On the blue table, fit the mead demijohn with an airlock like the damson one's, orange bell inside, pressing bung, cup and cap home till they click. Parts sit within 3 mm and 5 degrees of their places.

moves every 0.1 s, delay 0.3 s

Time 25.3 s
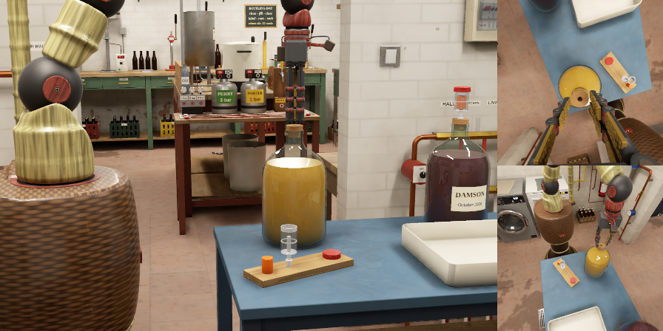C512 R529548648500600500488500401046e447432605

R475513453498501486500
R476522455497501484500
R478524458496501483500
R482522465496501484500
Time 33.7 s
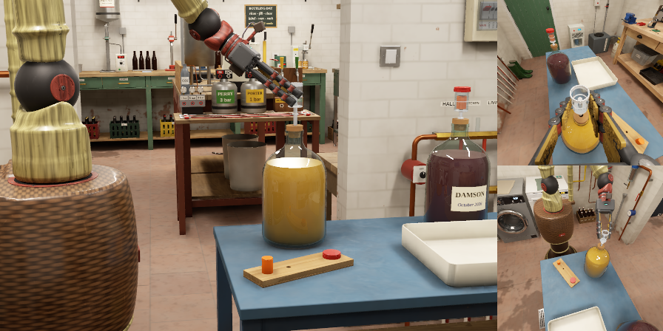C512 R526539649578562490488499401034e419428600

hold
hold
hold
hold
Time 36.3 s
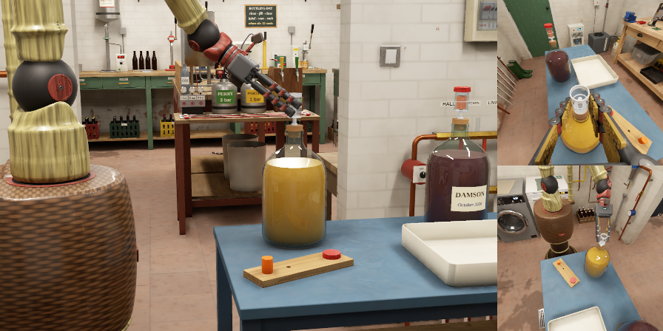C512 R526546649578561490487500401034e422431604

R500499498
R500498498
R499497498
R499497498
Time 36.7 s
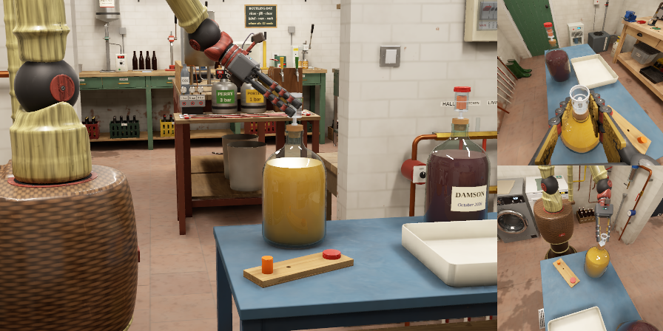C512 R526546649578562489487499401034e421430603

hold
hold
R499497498500500500519
R499498498
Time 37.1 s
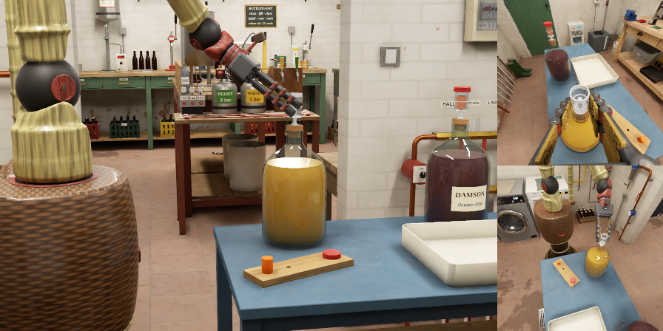C512 R526546649577562490487499401034e421430603

hold
hold
hold
hold
hold
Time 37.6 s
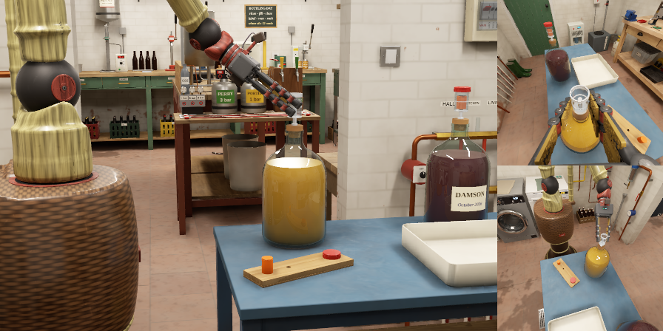C512 R526546649578562490487499401038e421430603

R499499499
hold
hold
hold
R489495500500500500516
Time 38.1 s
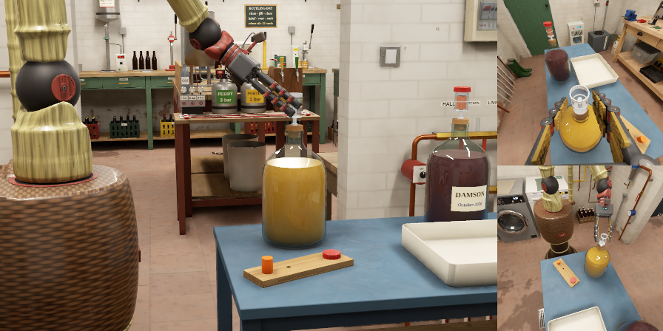C512 R526546649577563489487499401053e421430603

R476492500
R462490497501500501500
R453494490501501503500
R457506477502502506500
R467519465503504510500
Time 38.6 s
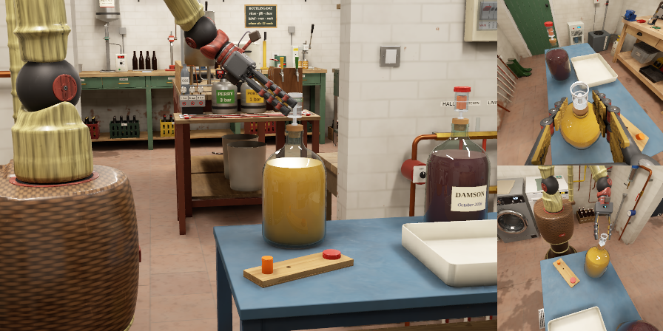C512 R522544649577562489487499401053e418429601

R480528457504505514500
R490533455505506516500
R497535454505507517500
R501535455505507517500
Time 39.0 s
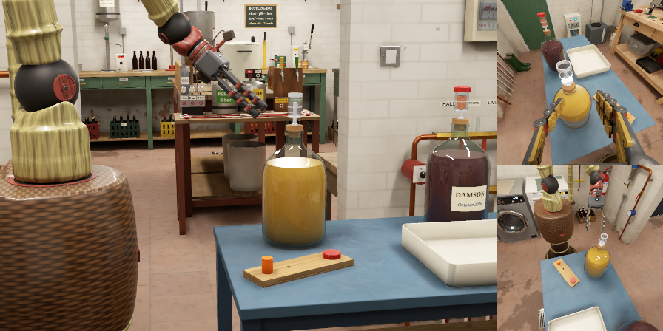C512 R504547641572569489484501401070e408425592

R504534457505507517500
R505533458505507517500
R506533458505507517500
R506534458505507517500
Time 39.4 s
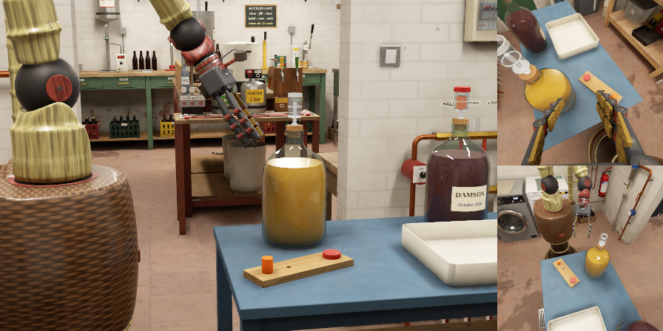C512 R502562622552585490475504403069e413424589

R506535458505506517500
R506536459505506516500
R505537460504505514500
R505537462503504512500
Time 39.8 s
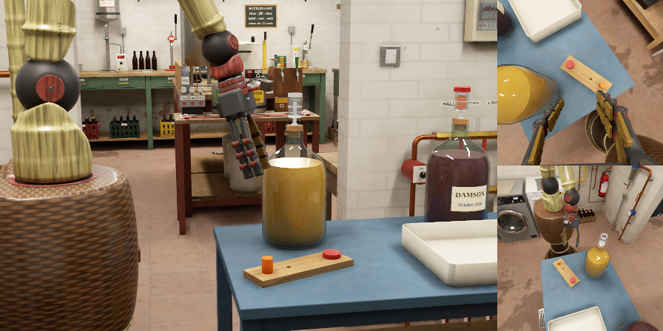C512 R505578604527596493464504407069e432425590

R504535468502503508500
R503531475501502505500
R501524485500501502500
R500517493
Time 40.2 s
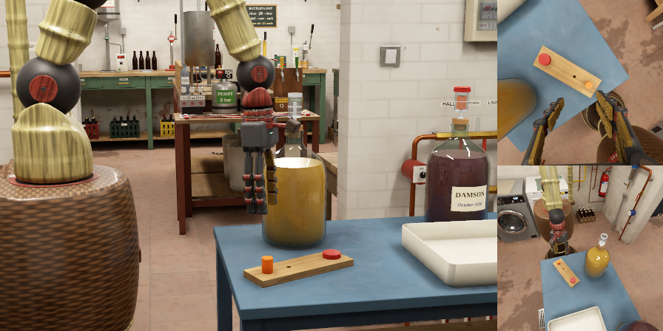C512 R509594587505600499457501410069e455434583

R499509498
hold
R499498501
R499498501500500500500
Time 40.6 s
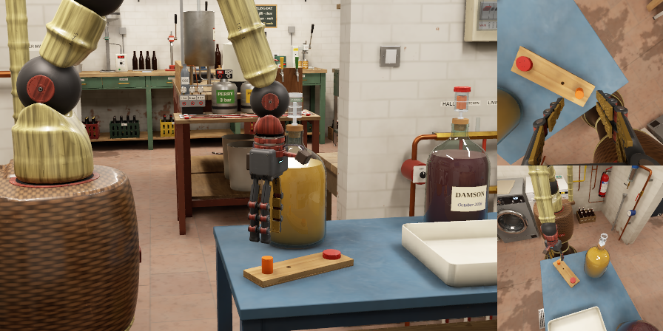C512 R510606579500600500455500411069e466443579

R499498500
hold
hold
hold
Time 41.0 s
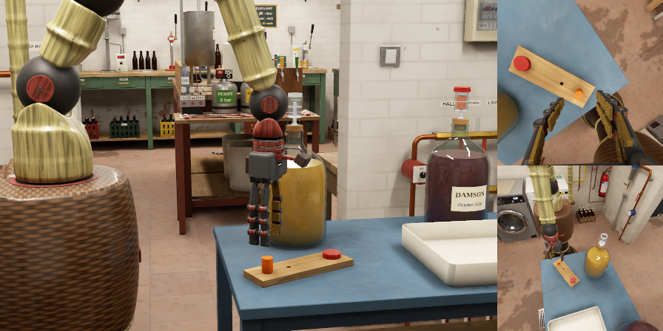C512 R510607580500600500455500411069e467443579

R499498501
hold
R499499501
hold
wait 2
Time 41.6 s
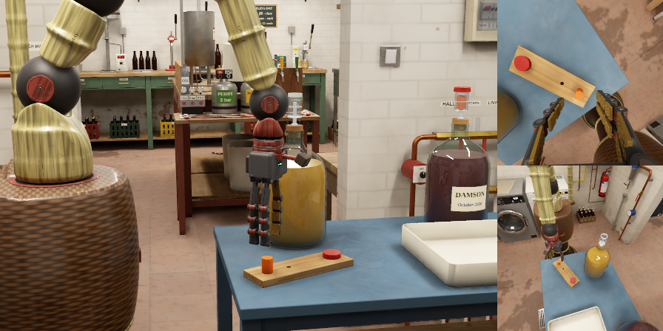C512 R510607580500600500455500411069e467443579

R498508501500500500460
R498517501500500500460
R498522501500500500460
R499519501
R498513500500500500460
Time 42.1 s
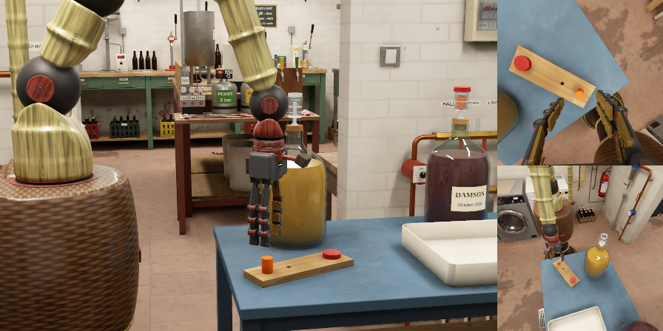C512 R510608580500600500455500411069e468444579

R499506500500500499465
hold
hold
hold
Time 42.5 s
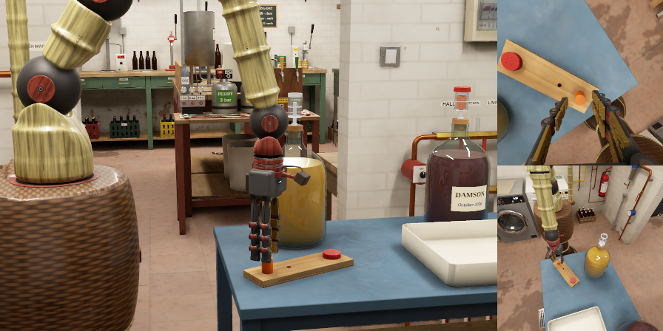C512 R510617581499600500455500411047e474450580

hold
hold
hold
R499492500
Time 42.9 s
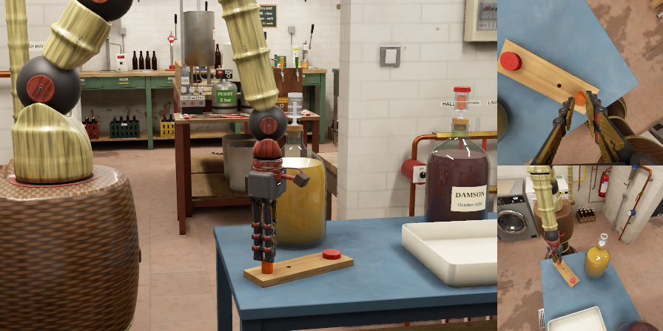C512 R510618581500600500455500411023e474451580

R499483500
R499472500
R499463500
R500453502
R500447504500499501500
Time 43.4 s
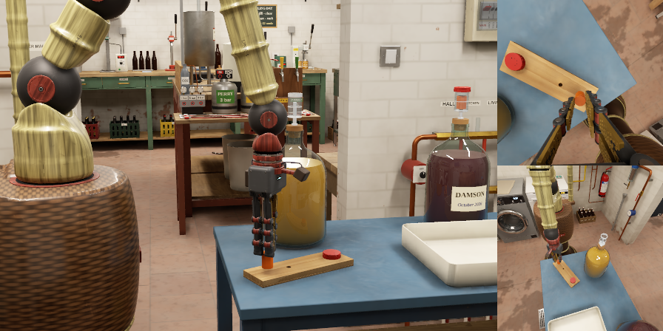C512 R510613581500600500455500411023e472448580

R502444507500498501500
R502445510500497501500
R503446515500495500500
R503447518500494500500
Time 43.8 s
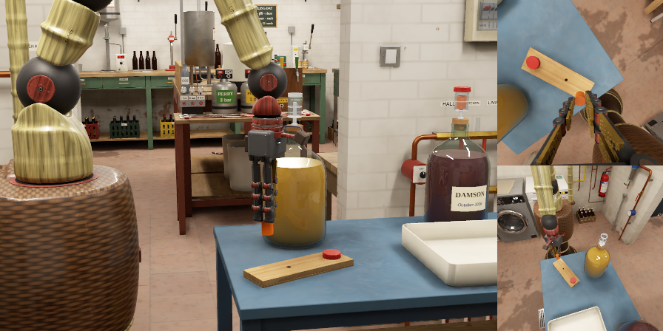C512 R510593582500600500456500410023e458436580

R504448522501494501500
R504449525501494501500
R505452529500494501500
R505454532500494500500
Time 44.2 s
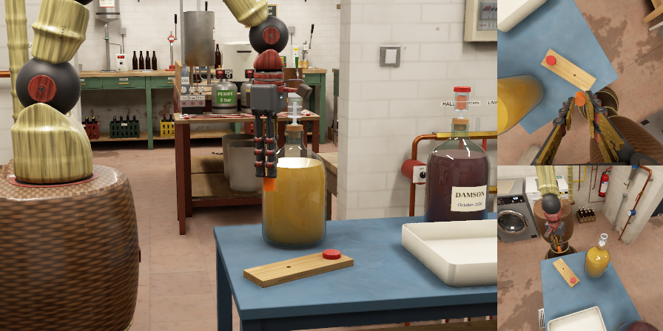C512 R511570588501600500462500408023e441426582

R506457536501494500500
R506459539501493500500
R506463541500493501500
R507465543500494501500
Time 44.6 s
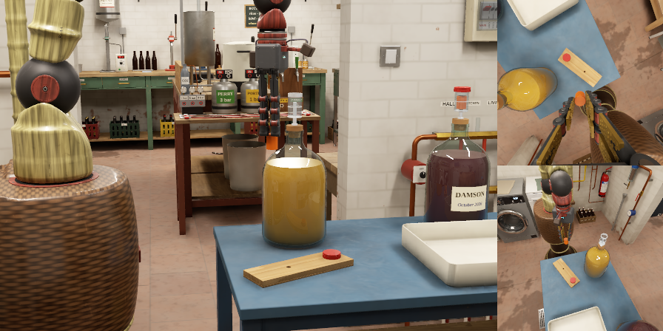C512 R513550601501600500470500405023e430422584

R507467544501494501500
R507467545501494500500
R507469545501495500500
R507472545501496500500
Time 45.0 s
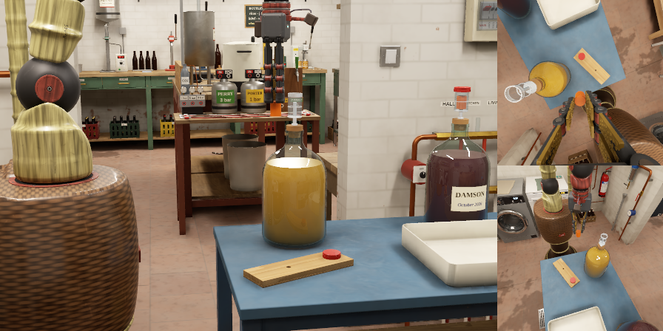C512 R516534619500600499479499402023e427421588

R507478542501497500500
R505487536
R503498525501499500500
R502504515
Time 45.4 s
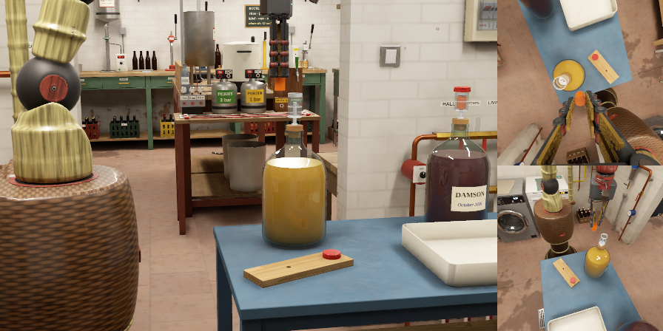C512 R519522639500600499486499401023e429422594

R500504506
hold
hold
hold
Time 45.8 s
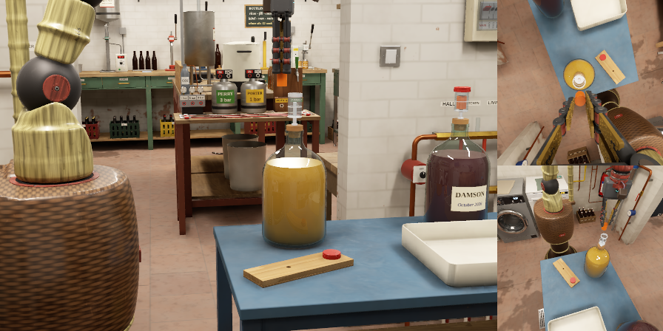C512 R520522650500600499488499401023e433425599

hold
R500499498
R500499497
hold
hold
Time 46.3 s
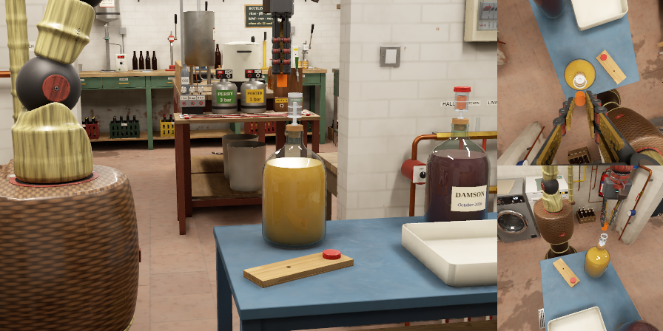C512 R520522650500600500488500401023e433425599

hold
R505500498
R512501497
R516502497
